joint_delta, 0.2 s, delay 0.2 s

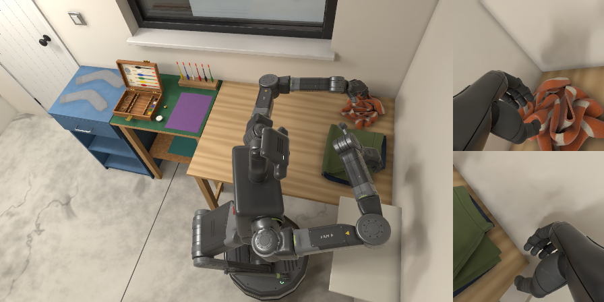R joints 109 5 -84 100 68 -95 90, 443 93 242, 1 0 -100, 100 5 1, 44, tips 14 18 124, 21 76 126, 4 76 126, -13 77 122, -28 78 110. L joints 59 77 -52 95 48 -56 48, 553 527 134, 22 9 -97, -89 -38 -23, 32, tips 15 -25 124, 21 -72 125, 4 -72 125, -12 -73 122, -28 -75 109. Torso joints 248. Base. Camera 42 -530 1401, -11 55 -83, 99 -3 -15

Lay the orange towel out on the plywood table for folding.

R500500500500500500500501t500500500i500500500m500500500r500500500l500500500 L517406493365555589330501t500502500i500502500m500501500r500501500l500501500 B500500500
